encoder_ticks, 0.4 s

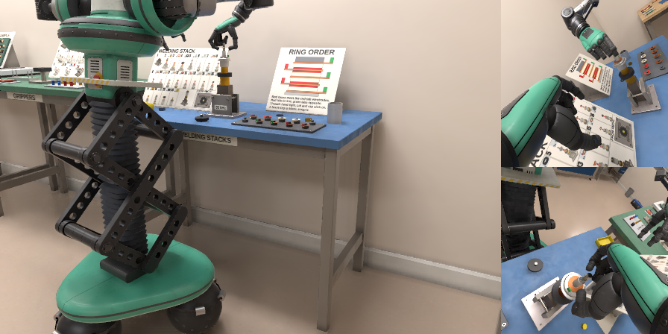R joints 104 27 -94 73 135 -90 -79, 472 -43 1007, -10 -5 -99, -61 79 2, 21, tips 17 22 107, 17 72 108, 6 44 74, -10 40 66, -21 39 59. L joints -3 93 11 119 138 -40 -53, 455 217 1039, 21 -37 -91, -46 78 -42, 47, tips 15 -4 125, 15 -90 125, 7 -43 74, -10 -40 66, -22 -39 60. Torso joints 241. Base. Camera -790 -1147 1049, 76 58 -30, 61 -79 -1
3236,2350,974,2882,3583,1025,1155,21,17,22,107,17,72,108,6,44,74,-10,40,66,-21,39,59,2014,3109,2173,3398,3620,1592,1448,47,15,-4,125,15,-90,125,7,-43,74,-10,-40,66,-22,-39,60,241,0,0,2048

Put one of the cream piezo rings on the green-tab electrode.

3280,2538,964,3089,3589,1101,1276,25,17,19,107,17,75,108,6,44,74,-10,41,66,-21,39,59,2012,3113,2173,3399,3624,1595,1447,48,15,-4,124,15,-90,125,7,-43,74,-10,-40,66,-21,-39,59,241,0,0,2048
